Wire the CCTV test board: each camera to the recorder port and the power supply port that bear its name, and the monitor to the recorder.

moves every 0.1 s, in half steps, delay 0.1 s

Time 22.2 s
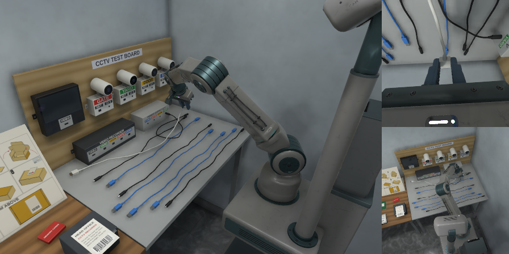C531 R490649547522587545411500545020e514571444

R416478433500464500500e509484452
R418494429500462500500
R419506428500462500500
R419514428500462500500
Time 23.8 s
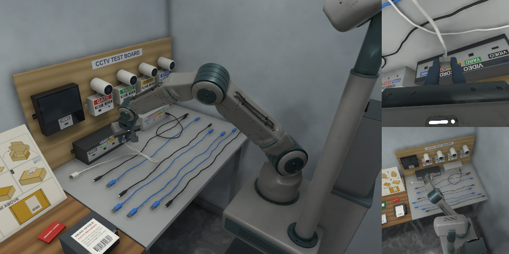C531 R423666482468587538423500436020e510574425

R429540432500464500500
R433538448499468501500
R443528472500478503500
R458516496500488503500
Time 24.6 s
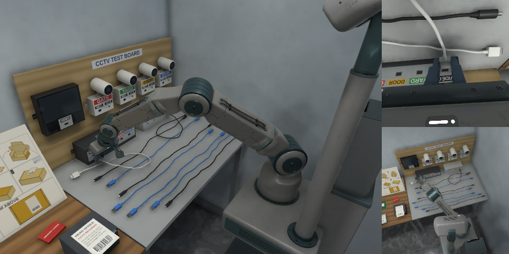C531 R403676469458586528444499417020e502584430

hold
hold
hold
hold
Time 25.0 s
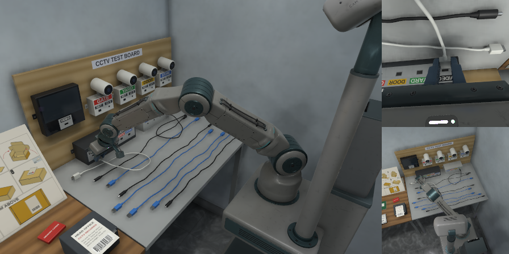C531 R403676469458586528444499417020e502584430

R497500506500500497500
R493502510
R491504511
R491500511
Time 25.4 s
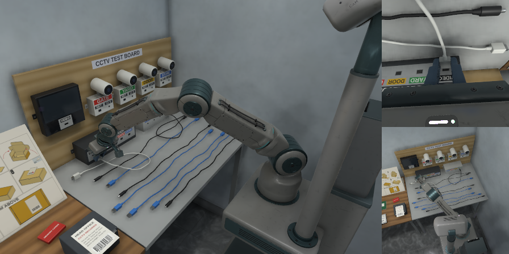C531 R402676470459587528444500417020e502586431

R490498510
R489500508
R486502508
R486500511
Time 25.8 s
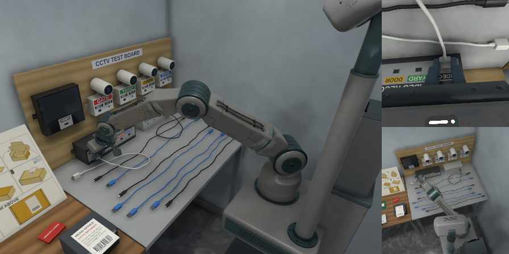C531 R400676472459587528444500417020e500588432

R487500510
R489500508
R490500510
hold
R490500510
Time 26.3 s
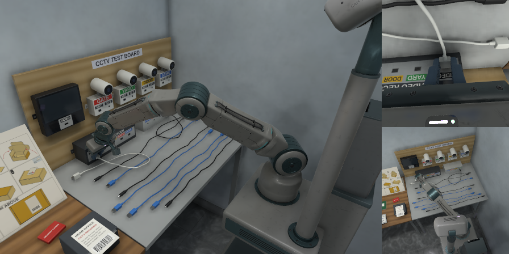C531 R399676472460588527444500417020e499589433

R484500515
R480500517
R481500515
hold
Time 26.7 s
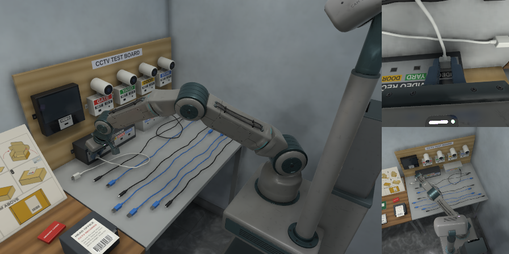C531 R399676473461588527444500417020e499591434

hold
R491500508501500501500
R500500503500500500514
R501500501
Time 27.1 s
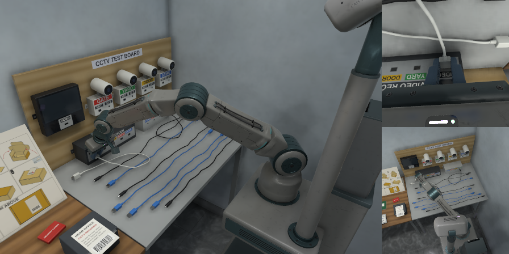C531 R399676473462589526445500417020e499590435

R501500501
hold
hold
R500500500501500499500
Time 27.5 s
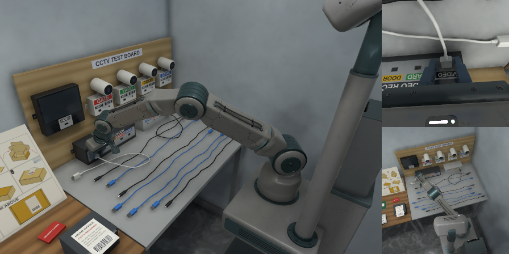C531 R399676473461588527444500417034e499590435

R501496499
R513482496499502499500
R527466499499506499500
R545468526496514496500
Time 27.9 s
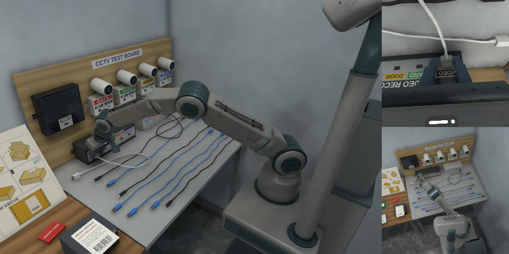C531 R401673473462589527443501418034e500588434

R560482556492524491500
R566494578490530490500
R568500582492532491500
R566502583493534493500
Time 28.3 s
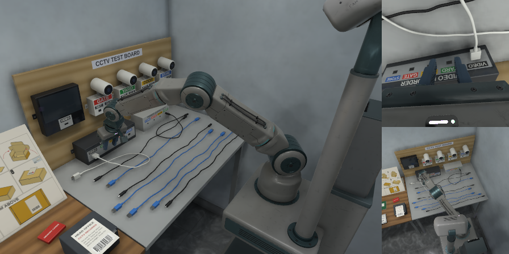C531 R415670487474592528427500432034e505581439

R565504585493534493497e505498526
R565502585494534494500e504500527
R566504583493534496500e505500531
R568502582494534497500e506498533
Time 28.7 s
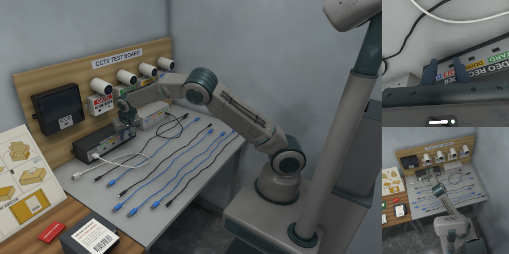C531 R429671506485595529412501453031e506581445

R569502583496534499500
R566500580497536500500
R568500582499536499500
R569500580499534499497
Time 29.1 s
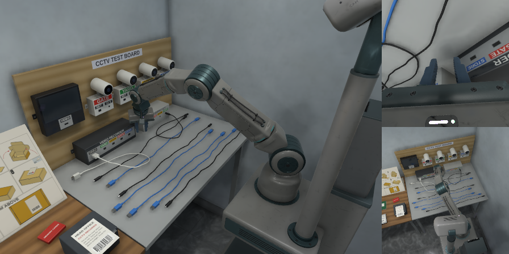C531 R442671522493595529403500475031e507580451

R569498580499534499500
R569496580500534500500
R568498579500534500500
R568496579503534500500
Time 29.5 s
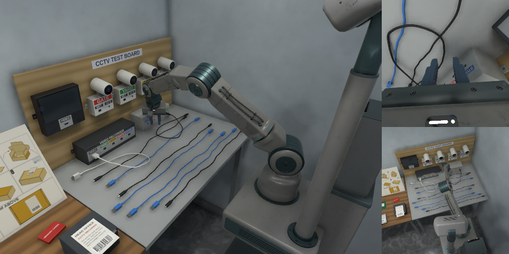C531 R457670539501596529400501500028e509582459

R569496580503534500500
R571494579503534500500
R571496579504534499500
R568496579506534497500
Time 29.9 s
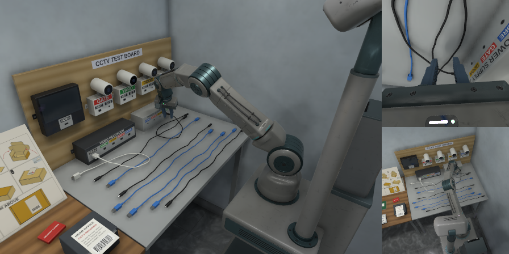C531 R473670557509595530404501526028e511584468

R568498579506532497500
R565500576507530499500
R558504566507528499500
R542510549506520497500
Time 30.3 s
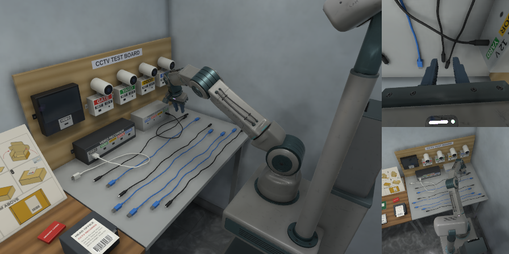C531 R487669574517594531413500549028e512591478

R525518532503512497500
R511512514501506499500
hold
hold
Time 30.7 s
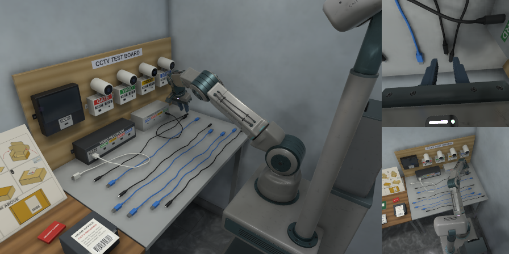C531 R492672579521593531417501556028e513596483

hold
R503512503507498496494
R506526506513496493492
R503544506514496492500
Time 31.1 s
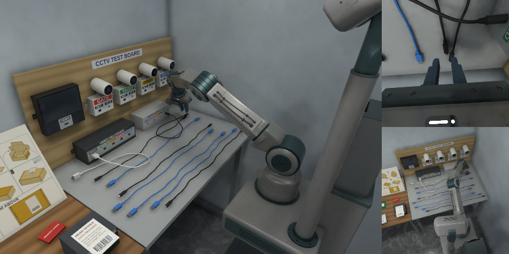C531 R492674580523591534417500555020e512596483

R504550507516496490500
R504544504510496493500
R501532501
R501518501
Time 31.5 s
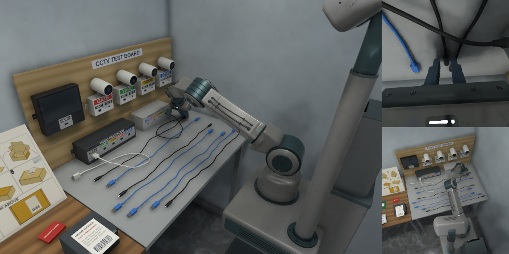C531 R493683581526587542415500553020e507601479

hold
R500504500500500500500
R500504500500500500480
hold
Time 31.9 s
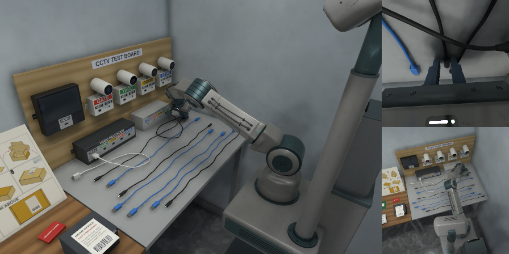C531 R493684581527586542415500553012e507602480

hold
hold
hold
hold
R499482501
